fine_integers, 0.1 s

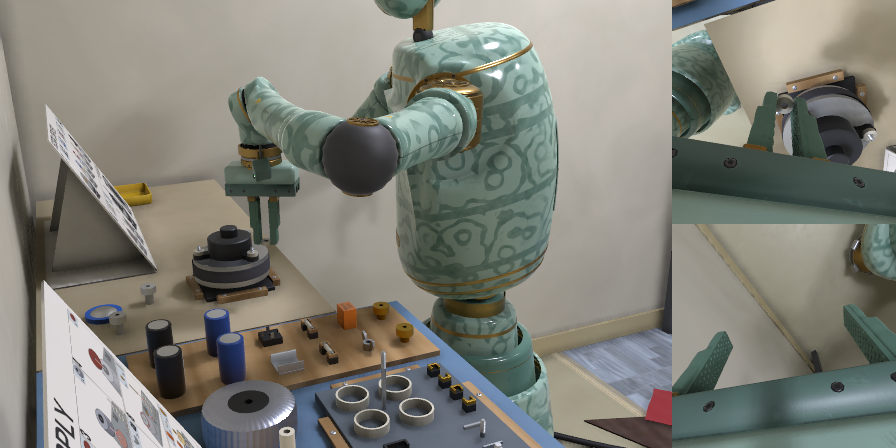R 34 -523 752, -2 -1 -100, 0 100 -1, 110. L 393 270 934, 0 0 -100, 99 -12 0, 16. Base. Camera 269 1375 1328, 1 -95 -32, -100 0 -3
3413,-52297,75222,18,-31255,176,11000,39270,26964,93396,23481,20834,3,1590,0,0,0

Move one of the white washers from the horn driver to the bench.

3419,-52319,75228,18,-31247,182,11000,37892,29684,89214,23341,21086,-16,0,-3,7,5
